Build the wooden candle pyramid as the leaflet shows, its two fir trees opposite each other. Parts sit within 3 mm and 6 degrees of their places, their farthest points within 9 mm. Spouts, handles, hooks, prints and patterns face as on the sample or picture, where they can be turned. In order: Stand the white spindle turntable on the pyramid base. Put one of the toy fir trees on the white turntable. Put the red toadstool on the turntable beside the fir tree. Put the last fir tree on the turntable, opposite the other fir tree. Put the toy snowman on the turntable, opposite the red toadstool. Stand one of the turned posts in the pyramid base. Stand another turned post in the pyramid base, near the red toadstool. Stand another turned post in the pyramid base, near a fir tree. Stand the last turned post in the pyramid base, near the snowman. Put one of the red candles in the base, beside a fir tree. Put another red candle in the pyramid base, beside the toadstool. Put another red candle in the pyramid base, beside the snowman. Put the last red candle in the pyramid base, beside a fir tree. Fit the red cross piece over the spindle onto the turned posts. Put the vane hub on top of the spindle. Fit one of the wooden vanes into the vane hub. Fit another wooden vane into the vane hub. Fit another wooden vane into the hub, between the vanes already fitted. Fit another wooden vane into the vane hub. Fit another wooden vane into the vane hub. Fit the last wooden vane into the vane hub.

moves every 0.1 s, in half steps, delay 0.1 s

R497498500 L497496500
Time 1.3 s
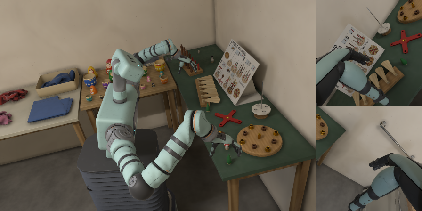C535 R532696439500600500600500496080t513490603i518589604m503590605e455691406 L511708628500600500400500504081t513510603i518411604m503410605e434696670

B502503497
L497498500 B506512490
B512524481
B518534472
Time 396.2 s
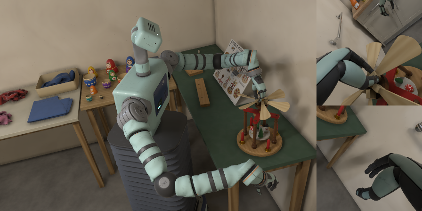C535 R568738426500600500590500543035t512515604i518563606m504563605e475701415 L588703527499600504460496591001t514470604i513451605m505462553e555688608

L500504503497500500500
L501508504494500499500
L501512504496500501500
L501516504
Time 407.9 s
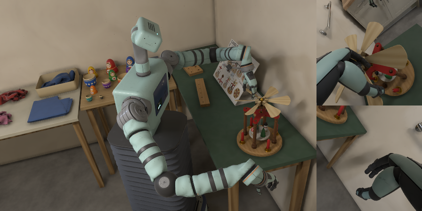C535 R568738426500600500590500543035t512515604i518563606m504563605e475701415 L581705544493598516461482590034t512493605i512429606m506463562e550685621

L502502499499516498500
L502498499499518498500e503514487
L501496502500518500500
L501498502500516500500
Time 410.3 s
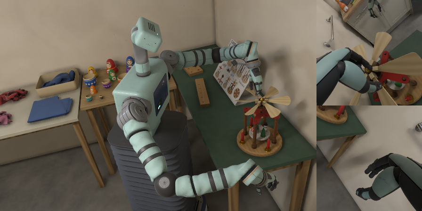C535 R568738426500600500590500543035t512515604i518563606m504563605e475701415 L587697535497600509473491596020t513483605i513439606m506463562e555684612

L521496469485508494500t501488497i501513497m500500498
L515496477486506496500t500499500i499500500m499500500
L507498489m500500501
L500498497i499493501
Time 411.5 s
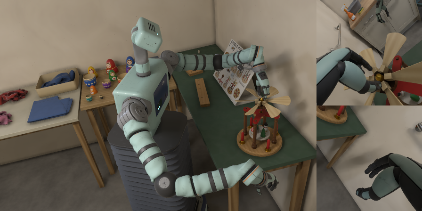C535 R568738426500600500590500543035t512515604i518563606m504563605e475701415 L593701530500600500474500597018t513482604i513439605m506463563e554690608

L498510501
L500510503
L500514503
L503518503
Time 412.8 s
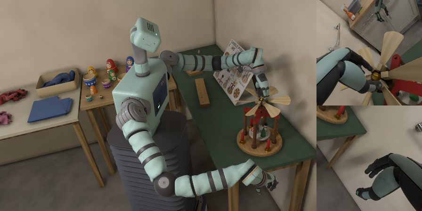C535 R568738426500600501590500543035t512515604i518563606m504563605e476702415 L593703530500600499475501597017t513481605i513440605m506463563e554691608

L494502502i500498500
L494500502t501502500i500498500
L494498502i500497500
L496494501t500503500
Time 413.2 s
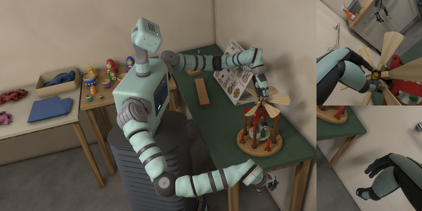C535 R568738426500600500590500543035t512515604i518563606m504563605e475702415 L592703530500600500475500597017t513481605i513440606m506463563e554691609

L498486501
L498476501t499500500i500501500
L496468501t500499500
L496464501
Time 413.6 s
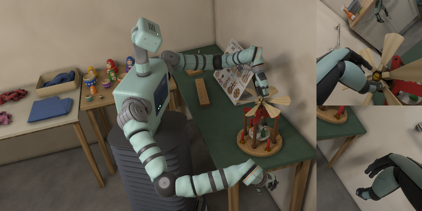C535 R568738426500600500590500543035t512515604i518563606m504563605e475701415 L592699530500600500475500597020t513483605i513438606m506463563e555688609

L498468501e507486489
L498474501
L498484501
hold
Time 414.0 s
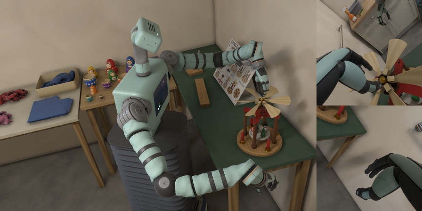C535 R568738426500600500590500543035t512515604i518563606m504563605e475701415 L592694530500600500475500597019t513482605i513439606m506463563e556685608

hold
L494488505
L489476512
L477470529
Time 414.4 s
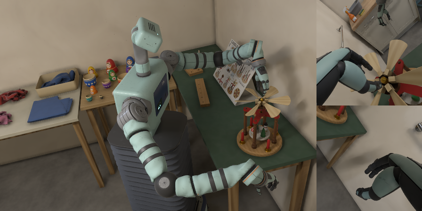C535 R568738426500600500590500543035t512515604i518563606m504563605e475701415 L591692530500600500475500597019t513482605i513439606m506463563e556683609

L466468547
L456468565
L446472579
L441478583e461488579
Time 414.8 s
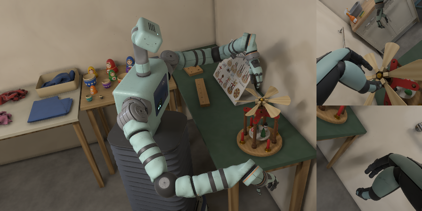C535 R568738426500600501590500543035t512515604i518563606m504563605e475701415 L584686541501600500474501597019t513482605i513439606m506463563e551679623

L441484583e455492577
L443490584e446490579
L443494581e437488578
L445496574e437488568
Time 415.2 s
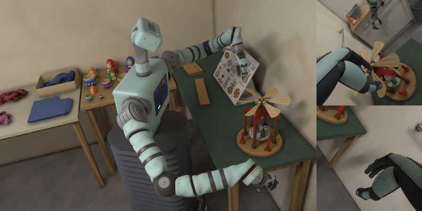C535 R568738426500600501590500543035t512515604i518563606m504563605e475702415 L571683559501600499474501597019t513482605i513439606m506463563e539677641

L453496565e441490557
L464498548e454496541
L474498532e471496521
L487498516
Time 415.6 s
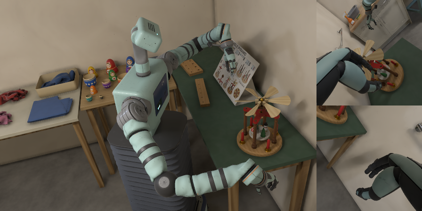C535 R568738426500600500590500543035t512515604i518563606m504563605e475702415 L563683571501600499474501597019t513482605i513439606m506463563e529676649

L497498505501500502500
hold
hold
L499512508
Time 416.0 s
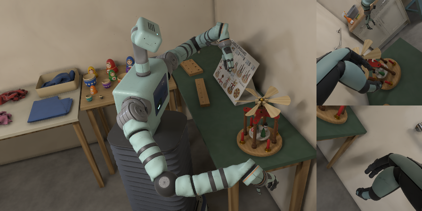C535 R568738426500600500590500543035t512515604i518563606m504563605e475701415 L562683573500600500474500597019t513482605i513439606m506463563e527676651

L501530517
L505552527
L511570538e468564508
L513582544e463578502
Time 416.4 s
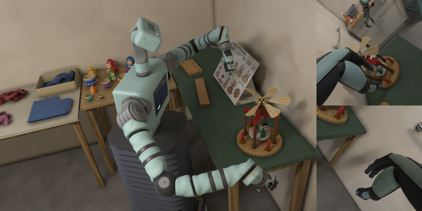C535 R568738426500600500590500543035t512515604i518563606m504563605e475701415 L563692577500600500474500597019t513482605i513439606m506463563e522686653

L514588545e459578498
L512582542e461568496
L509572536e466554494
L507554528e475540492
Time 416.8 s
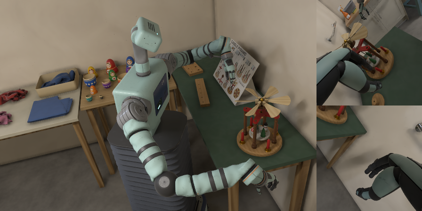C535 R568738426500600500590500543035t512515604i518563606m504563605e475701415 L566709586500600499474501597019t513482605i513439606m506463563e515698652

L503534519e484526493
L500516510
hold
hold
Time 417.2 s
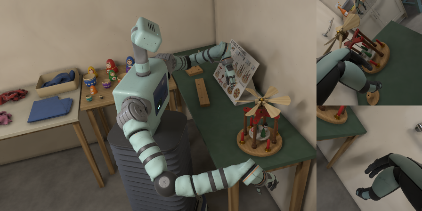C535 R568738426500600500590500543035t512515604i518563606m504563605e475701415 L567718590500600500474500597019t513482605i513439606m506463563e510705651

hold
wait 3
L497498497
hold
L497496500
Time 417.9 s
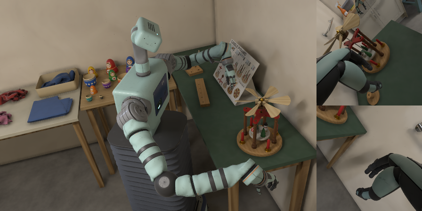C535 R568738426500600500590500543035t512515604i518563606m504563605e475701415 L567718590500600500474500597019t513482605i513439606m506463563e510705651

hold
hold
hold
hold
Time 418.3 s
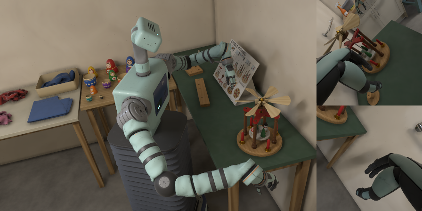C535 R568738426500600500590500543035t512515604i518563606m504563605e475701415 L567718590500600500474500597019t513482605i513439606m506463563e510705651

hold
hold
hold
hold
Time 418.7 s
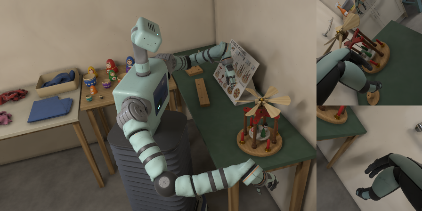C535 R568738426500600500590500543035t512515604i518563606m504563605e475701415 L567718590500600500474500597019t513482605i513439606m506463563e510705651

done
